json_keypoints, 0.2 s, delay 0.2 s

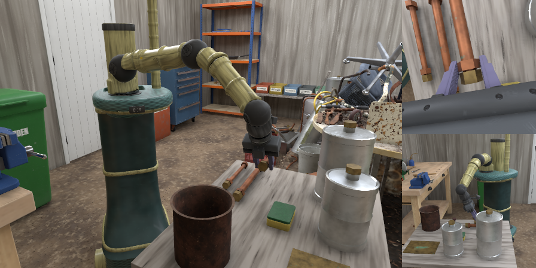R 550 422 112, -29 33 -90, 68 73 5, 36. Camera 1297 -23 500, -91 27 -31, 29 96 0
{"arm": {"points": [584.7, 382.2, 219.5, 530.6, 401.7, 110.4, 568.9, 442.9, 113.3]}}

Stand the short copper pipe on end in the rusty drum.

{"arm": {"points": [593.7, 358.2, 292.8, 577.5, 369.9, 174.1, 590.4, 385.7, 175.6]}}
